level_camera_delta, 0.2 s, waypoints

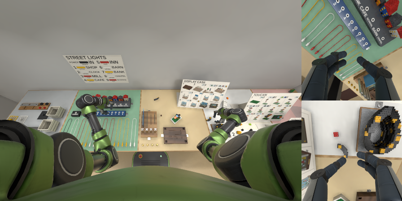R 587 862 323, 2 100 -4, 16 -4 -99, 26, tips 0 -22 145, 12 21 147, -12 21 147. L -340 738 351, 0 100 0, 67 0 74, 24, tips 0 21 146, 12 -20 147, -12 -20 147. Base. Head 0 59. Camera 960, 0 86 51, 100 0 0

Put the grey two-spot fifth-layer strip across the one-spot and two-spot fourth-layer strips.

R492530523501466501501t500500501i500500500m500500500 L500500500500500500501t500499500i500501500m500500500 B500500500
